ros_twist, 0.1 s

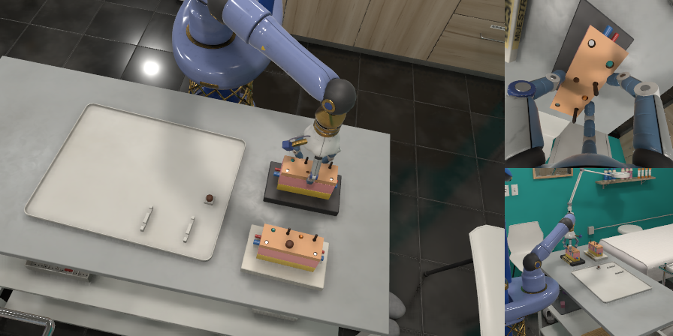R 511 380 908, 0 0 -100, -100 -4 0, 62, tips 0 -46 146, 32 19 146, -29 18 146. Base. Camera 1162 271 1805, -56 -3 -83, -20 98 9

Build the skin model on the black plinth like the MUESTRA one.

twist: {linear: {x: 0.000, y: 0.000, z: 0.000}, angular: {x: 0.00, y: 0.00, z: 0.00}}
gripper: {position: 0.047}
thumb: {thumb_x: -0.010, thumb_y: -0.043, thumb_z: 0.019}
index: {index_x: 0.027, index_y: 0.038, index_z: 0.010}
middle: {middle_x: -0.023, middle_y: 0.030, middle_z: 0.011}
cmd_vel: {linear: {x: 0.000, y: 0.000}, angular: {z: 0.00}}
